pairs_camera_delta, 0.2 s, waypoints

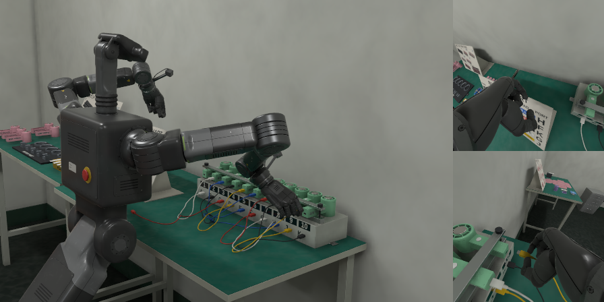R 219 209 1884, 38 81 46, 59 17 -79, 2, tips 18 34 106, 18 57 108, 6 45 63, -10 43 56, -22 41 51. L -255 -132 2359, 26 96 13, -4 14 -99, 13, tips 17 -27 107, 17 -67 108, 7 -43 74, -10 -40 66, -22 -40 59. Base. Camera 776, 1 -97 -25

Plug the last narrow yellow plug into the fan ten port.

R: position x=+12 y=+9 z=+11 rotation rx=+0.3 ry=-1.0 rz=-0.5 grip=-2 thumb thumb_x=+0 thumb_y=+5 thumb_z=-2 index index_x=+1 index_y=-7 index_z=-4 middle middle_x=+0 middle_y=+0 middle_z=+0 ring ring_x=+0 ring_y=+0 ring_z=+0 little little_x=+0 little_y=+0 little_z=+0 | L: position x=+0 y=+0 z=+0 rotation rx=+0.0 ry=+0.0 rz=+0.1 grip=+1 thumb thumb_x=+0 thumb_y=+0 thumb_z=+0 index index_x=+0 index_y=+0 index_z=+0 middle middle_x=+0 middle_y=+0 middle_z=+0 ring ring_x=+0 ring_y=+0 ring_z=+0 little little_x=+0 little_y=+0 little_z=+0 | base forward=+0 left=+0 turn_left=+0.0
